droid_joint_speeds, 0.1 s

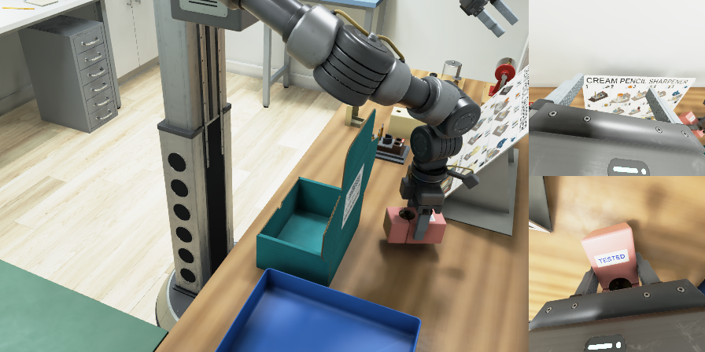R joints 68 13 -103 62 -64 -10 -68, 552 -160 61, 0 0 -100, 46 -89 0, 58. L joints 89 63 -103 122 -30 -44 -65, 606 317 370, 82 -14 -56, -18 -98 0, 110. Torso joints 931. Base. Camera 628 -1045 752, -37 73 -57, 89 46 2

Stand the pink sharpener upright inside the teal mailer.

[0.35, 0.14, 0.22, 0.56, -0.47, 0.06, 0.41, 0.56, 0.00, -0.01, 0.00, -0.02, 0.00, 0.01, 0.00, 0.00, 0.000, 0.000, 0.000, 0.00]
